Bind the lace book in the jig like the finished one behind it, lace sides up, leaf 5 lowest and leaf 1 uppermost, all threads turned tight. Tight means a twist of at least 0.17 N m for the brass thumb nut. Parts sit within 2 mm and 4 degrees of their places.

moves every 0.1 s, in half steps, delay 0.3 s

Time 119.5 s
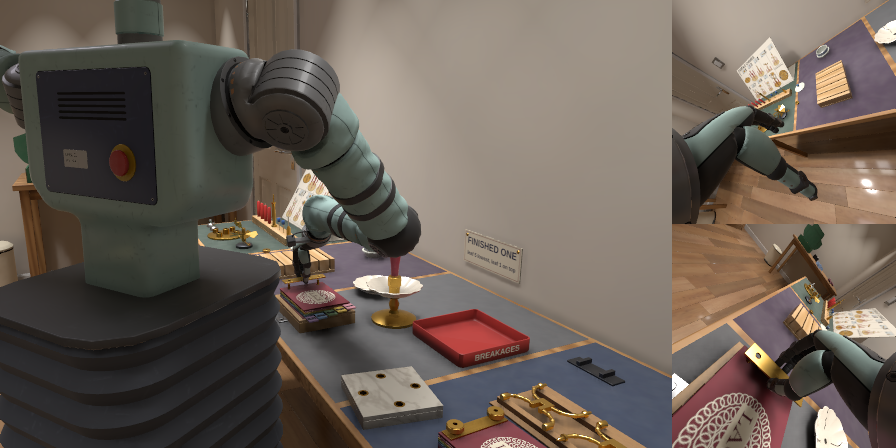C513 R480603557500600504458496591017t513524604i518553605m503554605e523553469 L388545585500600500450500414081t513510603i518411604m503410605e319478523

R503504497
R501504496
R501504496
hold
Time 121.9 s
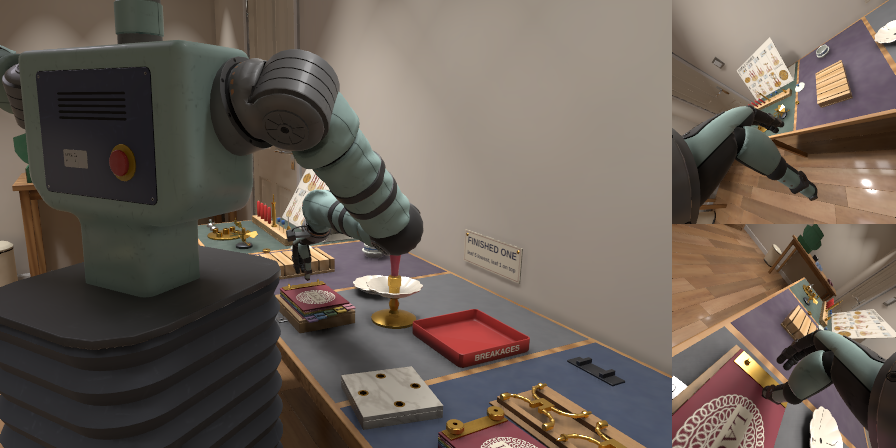C513 R480598557500600504458496591035t513514605i518561606m503562605e525551469 L388545585500600500450500414081t513510603i518411604m503410605e319478523

hold
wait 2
R501498498
hold
hold
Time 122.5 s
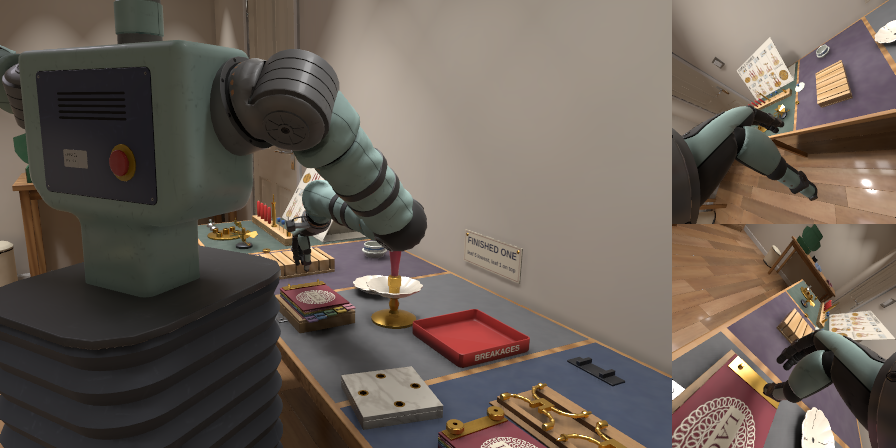C513 R480595557500600504458496591032t513517605i518561606m503562605e526550470 L388545585500600500450500414081t513510603i518411604m503410605e319478523

R506494490502514501500t500498500i500502500m500502500
R510490479500534503500t500493500i500508500m500508500
R513488466499558502500t500487500i500513500m500513500e478542465
R517488456497578500500t500483500i500517500m500517500e457554458
R521492452499586502500t500481499i500518499m500518499
R521498452499588502500t500483498i500513499m500516500
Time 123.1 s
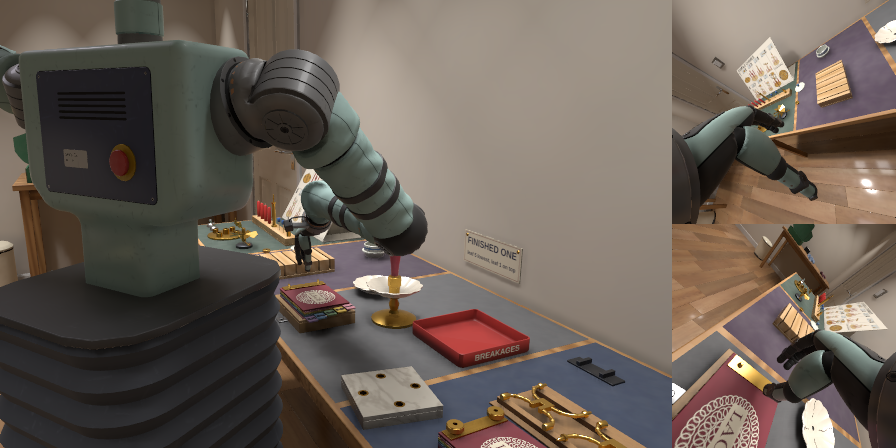C513 R481594555499600504470496595036t513515605i518564606m503564606e526552467 L388545585500600500450500414081t513510603i518411604m503410605e319478523

R521506452497590500500i500508499e431542479
R521512452497590500500i500505499e424536484
R521522452497588500500e408534481
R521528452497582500500
